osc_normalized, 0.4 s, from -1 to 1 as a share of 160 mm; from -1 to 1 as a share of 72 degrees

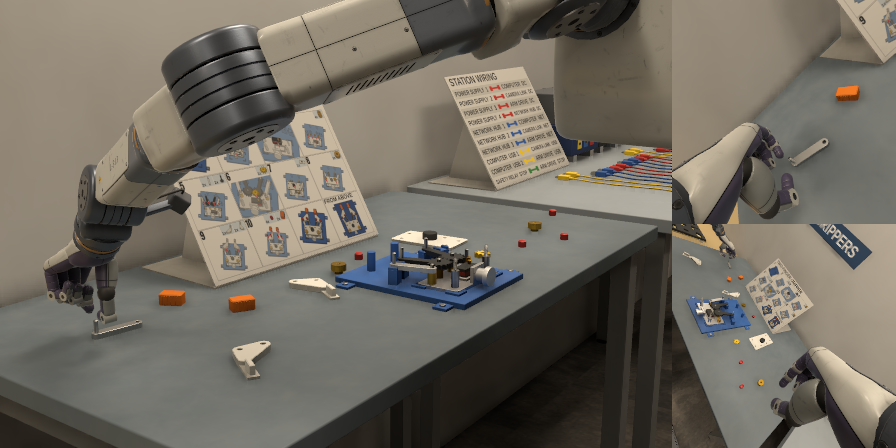R 341 -500 1131, 0 0 -100, 82 57 0, 8, tips 15 30 125, 15 64 126, 6 44 74, -10 40 66, -21 39 59. L 610 441 832, 5 -1 -100, -99 10 -5, 13, tips 18 -27 107, 17 -67 108, 6 -43 74, -10 -40 66, -22 -39 59. Base. Camera -401 1024 1233, 67 -70 -24, -72 -69 -2

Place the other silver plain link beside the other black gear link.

[0.000, 0.000, 0.000, 0.000, 0.000, 0.000, 0.82, 0.000, 0.000, 0.000, 0.000, 0.000, 0.000, 0.000, 0.000, 0.000, 0.000, 0.000, 0.000, 0.000, 0.000, 0.000, 0.020, -0.052, -0.031, 0.000, 0.000, 0.000, 0.73, 0.000, 0.000, 0.000, 0.000, 0.000, 0.000, 0.000, 0.000, 0.000, 0.000, 0.000, 0.000, 0.000, 0.000, 0.000, 0.000, 0.000, 0.000]
